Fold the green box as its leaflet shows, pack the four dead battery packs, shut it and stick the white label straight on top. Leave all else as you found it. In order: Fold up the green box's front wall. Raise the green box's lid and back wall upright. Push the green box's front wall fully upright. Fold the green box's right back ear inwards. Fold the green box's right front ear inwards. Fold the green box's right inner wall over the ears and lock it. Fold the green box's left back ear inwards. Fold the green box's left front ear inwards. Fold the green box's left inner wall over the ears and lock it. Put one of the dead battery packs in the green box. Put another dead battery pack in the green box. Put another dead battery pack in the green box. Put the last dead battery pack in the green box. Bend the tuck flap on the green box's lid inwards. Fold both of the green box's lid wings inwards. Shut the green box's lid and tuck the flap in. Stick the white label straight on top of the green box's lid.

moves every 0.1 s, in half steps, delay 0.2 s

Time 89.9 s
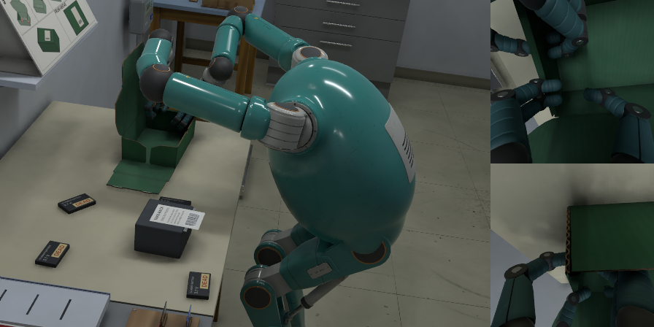C528 R474737751450586507486499401007t500490627i512514629m488514630e513670820 L458727745500600504466504406029t500524629i512478631m488479630e465670668

Rt500502499
Ri500499500m500499500 Li500496502m500491507
Ri500497500
Rt500503499
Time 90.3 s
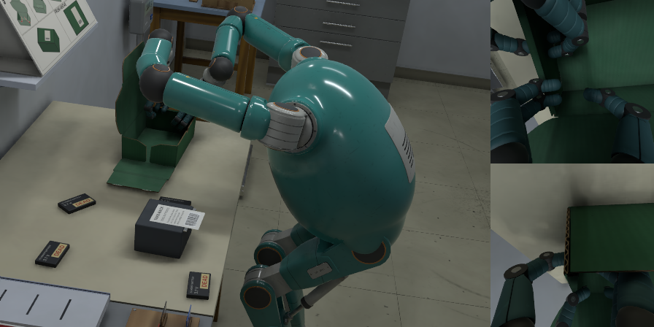C528 R474737751450586507486500401008t500489627i512514629m488514630e513670820 L458727745500600504466504406029t500524629i512477632m488478630e465670668

Rt500498502i500498502m500497501 L499530498
Ri500502501m500496500 L498514501i500497501
Rm500495500 L498496504490502500500m500491506
Rt500499501m500495500 L498486504i500500499
R498504501t500503498i500497499m500499499 L500480503i500502498m500495502
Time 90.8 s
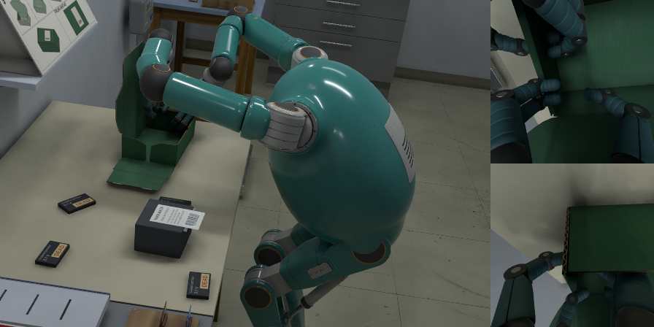C528 R474737751450586507486500401008t500487629i512513630m488511631e513670820 L458726745500600503466503406032t500524629i512475633m488475633e465670669

R500508500t500509495i500492497m500495497 L501474502m500500499
R500508500t500514491i500488494m500491493 L501472492t500502500i500500499m500493501
R500506500t500513492i500489494m500490494 L499478450502500499500t500500499i500501499m500496500
R500506500t500513492m500489494 L497486404504500499500t500502500i500499500m500502495
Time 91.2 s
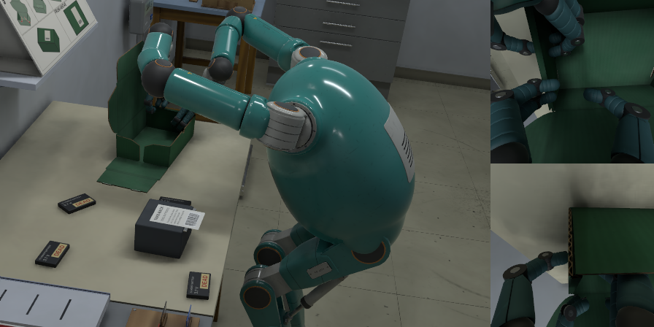C528 R474738751450586507486500401005t500488628i512512630m488510630e513671820 L458721745500600500466500406034t500524629i512476631m488470636e466667670

Ri500489495 L495492382506500498500t500501500m500499500
L495492382506500498500t500498499i500502499m500501500
L496492384505500496500t500494498i500505498m500502501
L496492384505500496500t500492497i500506497m500506499
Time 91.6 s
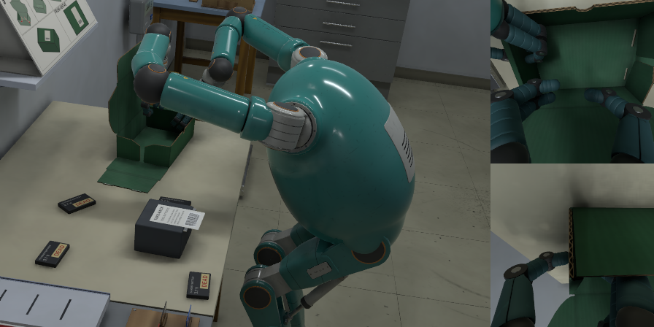C528 R474738751450586507486500401005t500489628i512511629m488510630e513671820 L458718728500600503466503406036t500525629i512476631m488469633e463666652

L497492381504500499500i500505498e529496377
L498494383504500499500t500497499m500503499e540494381
L496502387506498498500t500500501i500500501e549498387
L493514389506496495500t500509503i500493502m500497496
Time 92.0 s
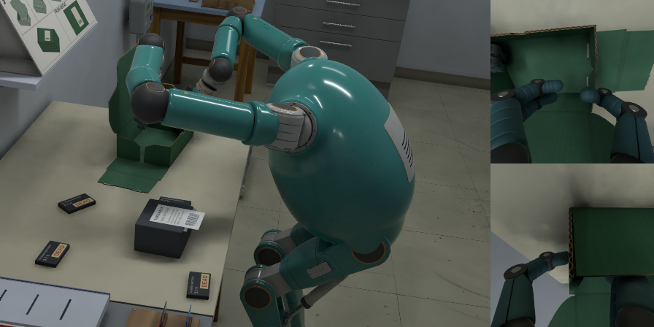C528 R474738751450586507486500401005t500489628i512511630m488510630e513671820 L457717702501600508466508406025t500519626i512481628m488472634e467666624

L490526389506492495500t500509503i500493503m500497497
L489540395508488497500i500494502m500500497
L490556412503484498500m500503499
L492568431499484498500
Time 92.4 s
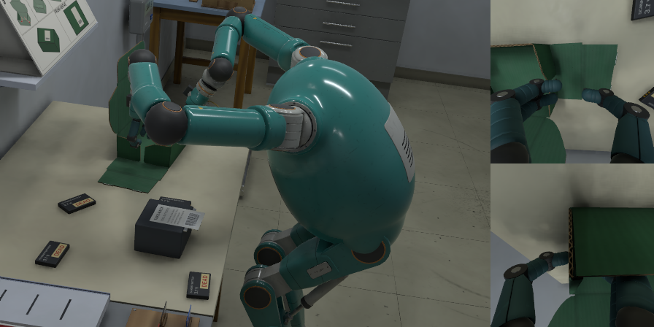C528 R474738751450586507486499401005t500489628i512511630m488510630e513671820 L456719677502599513469513406032t500524629i512477630m488471631e479667599

L494572456496484498500
L497566477493486498500
L498540491494492499500
hold
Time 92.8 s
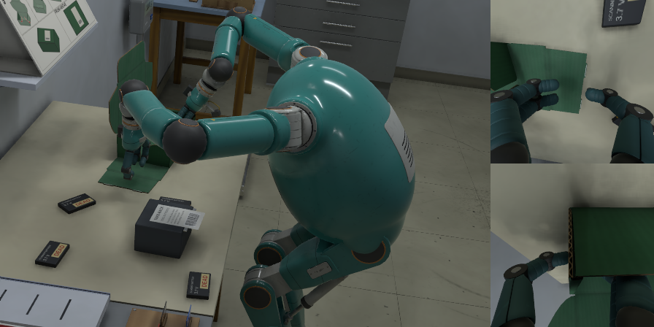C528 R474738751450586507486500401005t500489628i512511630m488510630e513671820 L454733662502599514481515403036t500527629i512475631m488474631e489669588

hold
hold
L486506505500502500500
R500508500 L476514508500506500500
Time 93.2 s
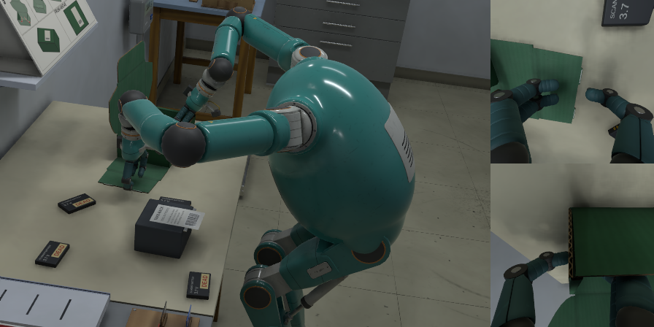C528 R474738751450586507486500401005t500489628i512511630m488510630e513671820 L454738661502599512484512402036t500527629i512475631m488474631e488671588

R500510500 L472516509500508500500
R500512500 L473516508500508500500
L484518505500506500500e490502510
L494518505
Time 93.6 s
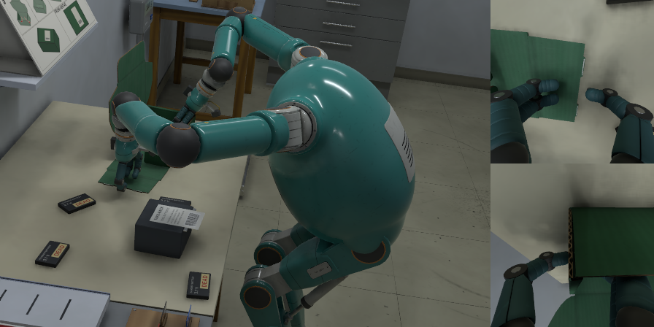C528 R474738751449586507485500401005t500489628i512511630m488510630e513671820 L449740662503599512480512403036t500527629i512475631m488474631e485673591

L500510513
L506504521
L508504527
L505504526
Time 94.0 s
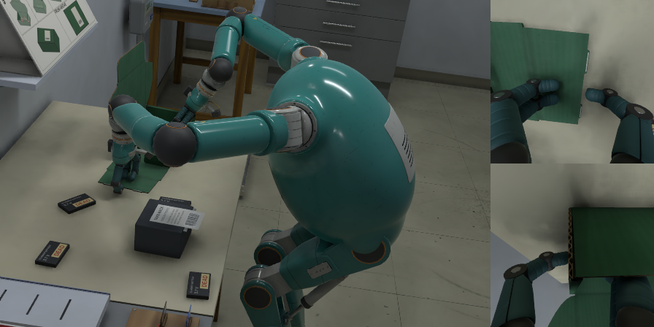C528 R474738751449586507485500401005t500489628i512511629m488510630e513671820 L448743664503599512478512403035t500527629i512475631m488474631e483674593

L503504520
Lt500494500
L503506510t500492500
Lt500490500
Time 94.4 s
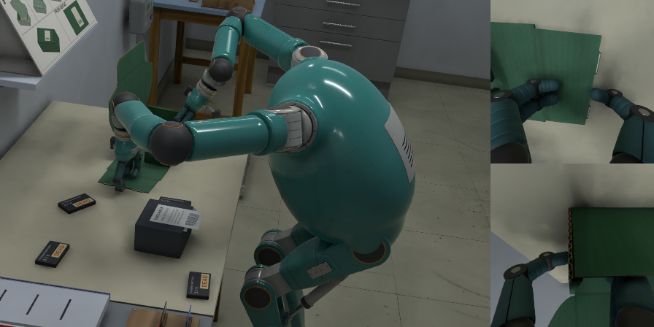C528 R474738751449586507485500401005t500489628i512511629m488510630e513671820 L449743667503599511479511403042t500533630i512475631m488474631e481674595

Lt500489499
Lt500488499
Rt500513493i500489494m500490495 Lt500487498
Lt500486498
Lt500486497
L503506513t500486497
L504500515t500485496
L505494516
L506486518t500485495
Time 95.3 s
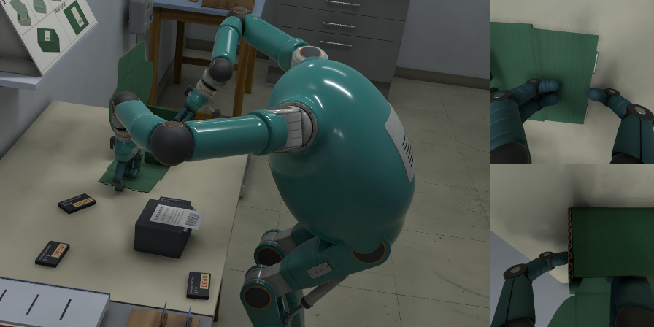C528 R474738752449586508485500401005t500489628i512511629m488510630e513671820 L448743667502599510479511403039t500530631i512475631m488474631e481674595

L503480518t500485494
L503478518t500484493
L505478519t500484492
L504480522t500483491
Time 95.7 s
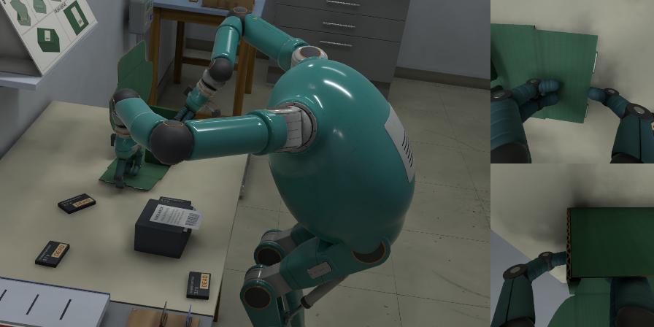C528 R474738752450586508485500401004t500488628i512510629m488509630e513671820 L449740667503599511479511403038t500530632i512475631m488474631e481673595

L506480524
Rt500514492m500490494 L507482525t500484491
L506484528
L506488528
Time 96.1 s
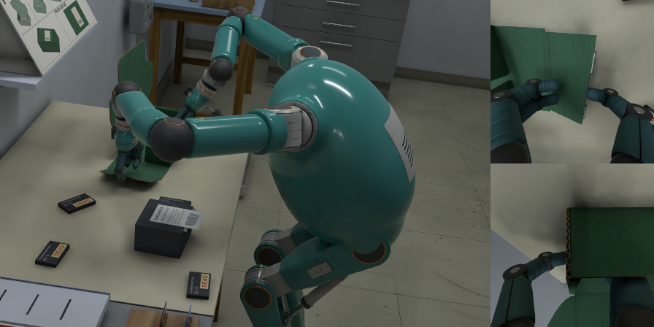C528 R474738752449586508485500401004t500488628i512510629m488509630e513671820 L449735668503599511479511403036t500527629i512475631m488474631e481672596

L506490524t500495500i500495500m500495500
L502484506t500502504i500494500
L497482487t500508507i500495500
L492506466t500511506
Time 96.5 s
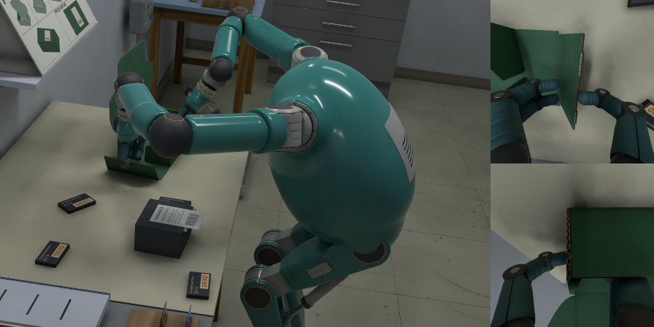C528 R474738752449586508485500401005t500488628i512510629m488509630e513671820 L450731672503599512478512403025t500515621i512474631m488474631e480671598

L490538457503500500500t500512504
L493554468t500510503
L495550484502500499500t500506501
L498530494
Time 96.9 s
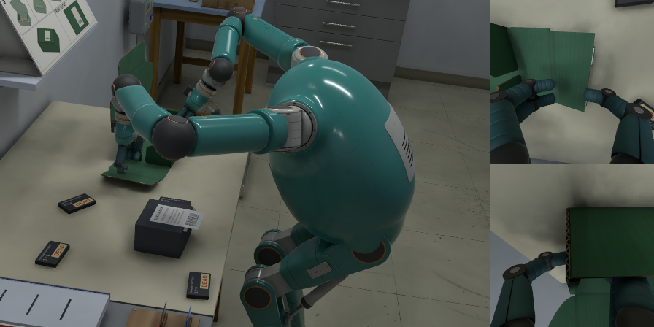C528 R474738752449586507485500401004t500488628i512510629m488509629e513671820 L449732666503599513478513403040t500526629i512469631m488469631e483671594

hold
hold
hold
L506514501500496500500
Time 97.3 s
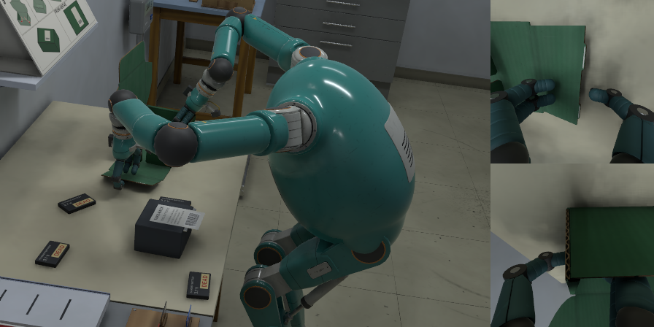C528 R474738751449586507485500401004t500488628i512510629m488509629e513671820 L448739664503599514478514403046t500532629i512469631m488469631e484673592

L512526503500494500500
L512520516e495498506
L509506528e485498517
L507500535
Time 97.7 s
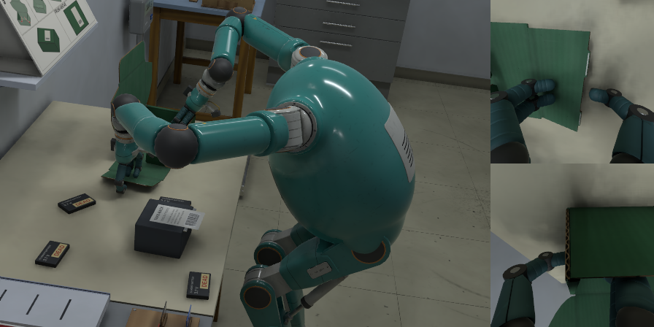C528 R474738751449586507485500401004t500488628i512510629m488509629e513671820 L450743665503599514481514403045t500532629i512469631m488469631e484674592

L507498535502500499500
L506492534512500499500
L503486530522500496500
L503472530531500494500
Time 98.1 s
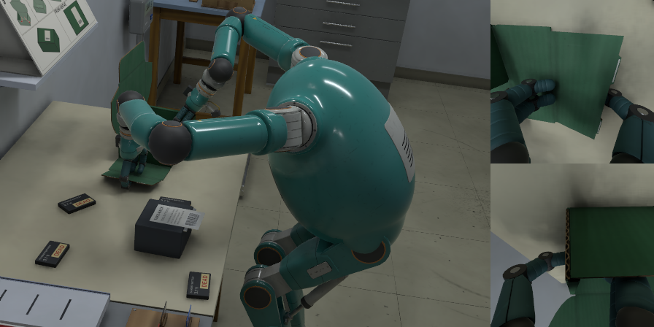C528 R474738751449586507485500401004t500488628i512510629m488509629e513671820 L452742673504598517481517403046t500532629i512469631m488469631e481674596

L506456534535500493500t500502501i500498501m500498501
L509450541537500492500
L508450547535500493500t500503503i500495505m500495505
L507446545531500494500t500507509i500495507m500495507
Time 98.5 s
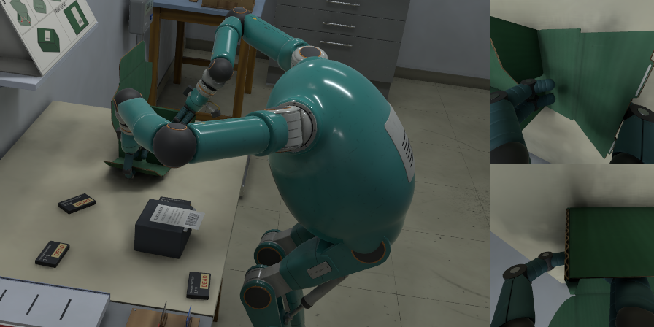C528 R474738751449586507485500401004t500488628i512510629m488509629e513671820 L453735680508592537482538409048t500534630i512469631m488469631e483674593

L507440542525500496500t500504506i500496505m500496505
L507438542520500497500t500506510i500492511m500492511
L509438544516500495500t500497504i500498503m500498503
L508442547515500496500t500501506i500492508m500492508
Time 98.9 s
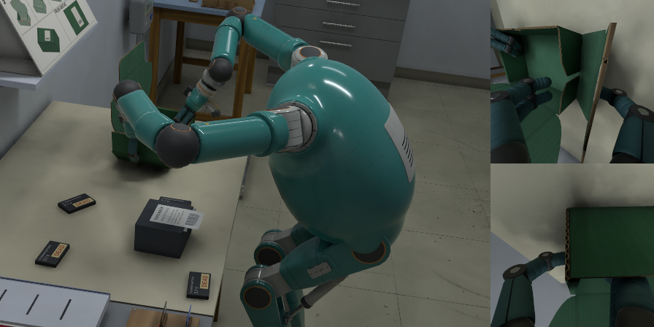C528 R473738751449586507485500401004t500488628i512510629m488509629e513671820 L455722690511582556484557419062t500542637i512463637m488463637e485673591

L508452547513502497500t500498502i500494504m500494504
L509472544509500498500t500498501i500493504m500493504
L506492541506500498500e483498521
L504504532t500498500
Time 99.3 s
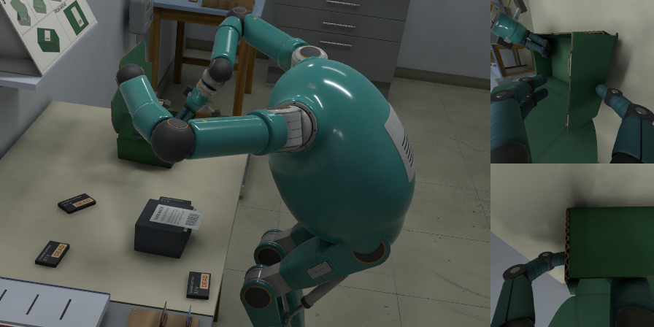C528 R473738751449586507485500401004t500488628i512510629m488509629e513671820 L457710700513576564485565426074t500545644i512454646m488454646e482672595

L502506519503500500500t500495497i500505499m500505499
L497496487506500501500t500491492i500512489m500512489
L490484455507500500500t500487486i500512488m500513488
L483486425506500498500t500490488i500512486m500512486
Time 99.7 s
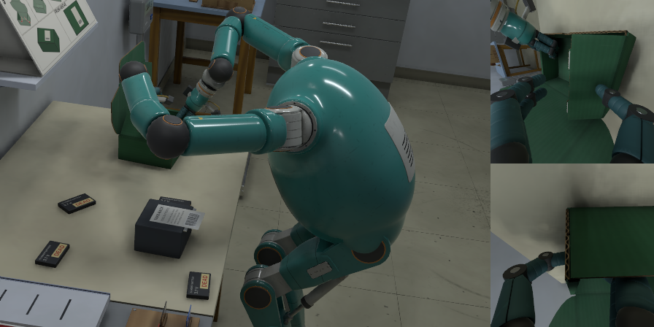C528 R473738751449586507485500401004t500488628i512510629m488509629e513671820 L458710705513574566486567427072t500543642i512454646m488454646e479672598

L481494406t500493493i500511492m500511492
L478508393i500509496m500509496
L476520387i500503499m500503499
L477530391502500499500t500497500i500503499m500503499
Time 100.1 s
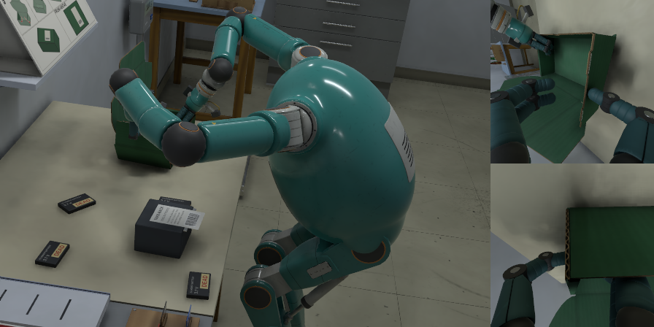C528 R473738751449586507486500401004t500488628i512510629m488509629e513671820 L454708685514572568486570430040t500529629i512472631m488472631e492670586

L480540402506500498500t500505505i500503499m500502499
L485554428t500500503i500507498m500507498
L491566456t500498499i500501500m500501500
L497572490t500495497
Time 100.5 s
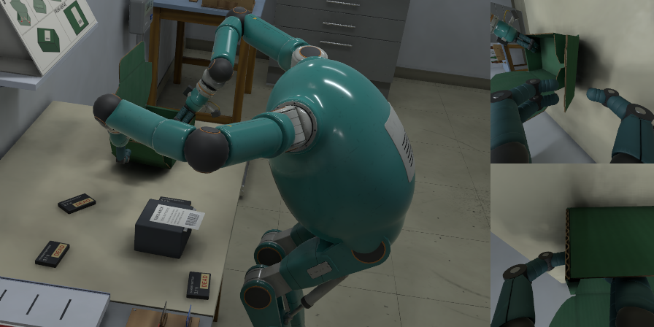C528 R473738751449586507486500401004t500488628i512510629m488509629e513671820 L450715665514569571487572432038t500530632i512475630m488475630e501668580

L501568512
L501542514
hold
L500502500
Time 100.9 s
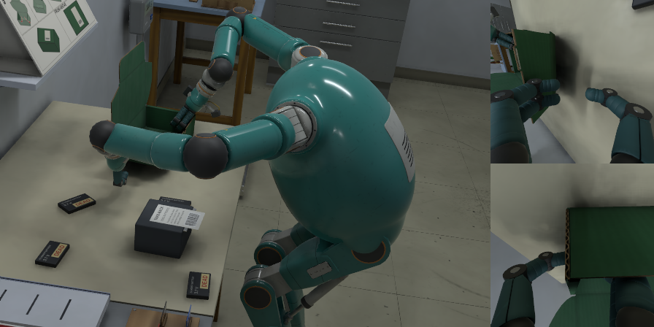C528 R473738751449586507485500401004t500488628i512510629m488509629e513671820 L450729664515569571487572432034t500527630i512476630m488476630e501671579

hold
L499500506
L503500533504500499500
L505502562507498500500
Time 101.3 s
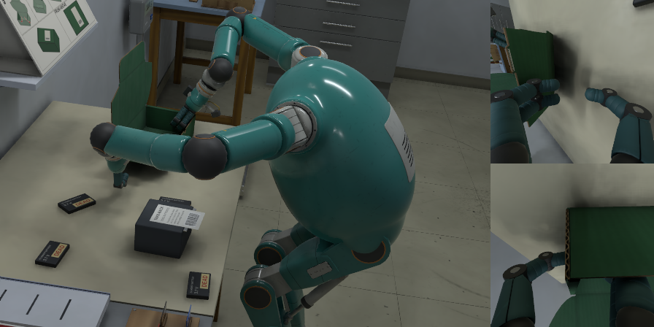C528 R473738751449586507485500401004t500488628i512510629m488509629e513671820 L450730664514570570487572432034t500526630i512475630m488475630e500672579

L505500569e472510519
L502494564
L502488564
L500488563
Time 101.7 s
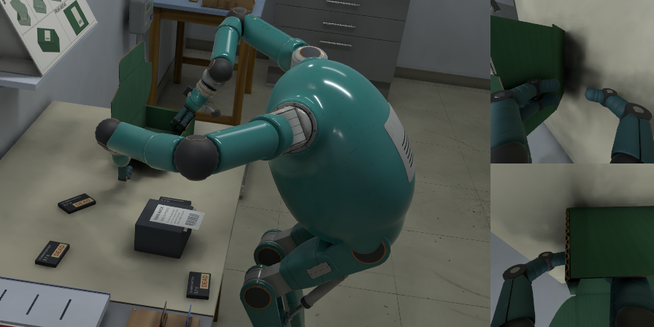C528 R473738751449586507485500401004t500488628i512510629m488509629e513671820 L451730676514567573487574434034t500526630i512475630m488475630e496674582

L500490563
L500494558
L499500548i500499500
L497504538496500501500
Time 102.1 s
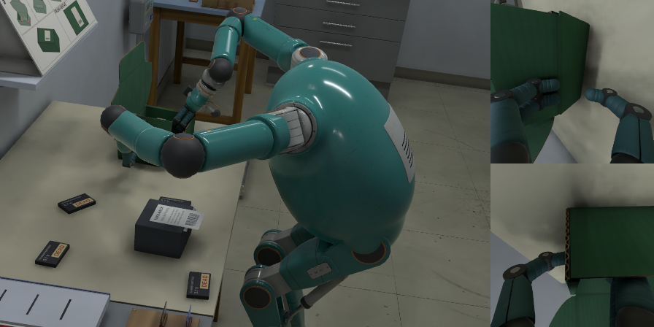C528 R473738751449586507485500401004t500488628i512510629m488509629e513671820 L451727691514567573487574434034t500526630i512475630m488475630e487678589

L493506530490500503500
L495508526481500502500i500497502m500498502
L500504526465500504500i500495504m500496503
L504502528449502509500i500493506m500494505
